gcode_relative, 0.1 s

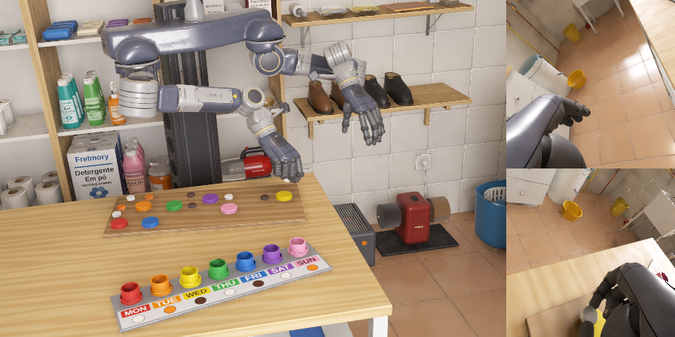R 482 36 42, 0 0 -100, 97 24 0, 8, tips 18 29 107, 18 61 109, 7 44 67, -10 40 59, -21 40 53. L 463 280 112, 0 0 -100, -100 1 0, 96, tips 15 12 123, 21 -106 124, 4 -106 125, -13 -107 122, -28 -104 102. Base. Camera 1666 -649 691, -82 41 -40, 47 88 -7

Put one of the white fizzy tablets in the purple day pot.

T1 G91 G1 X18.0 Y-14.2 Z1.6 A0.0 B0.0 C-0.6 S0.0
T1 M100 (middle) 0.0 0.0 -0.9
T1 M100 (ring) 0.1 0.6 -1.1
T1 M100 (little) -0.4 0.8 -1.0
T2 G91 G1 X0.2 Y-0.3 Z0.0
